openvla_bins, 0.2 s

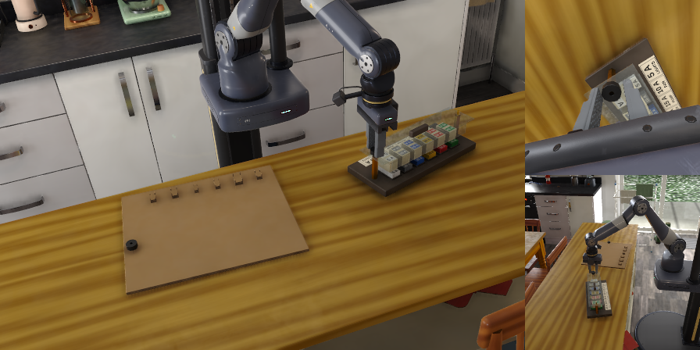R 264 -64 1273, 9 81 58, -28 -54 80, 31. Base. Camera 823, -9 -81 -58

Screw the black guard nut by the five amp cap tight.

128 129 128 120 60 79 73 128 128 128
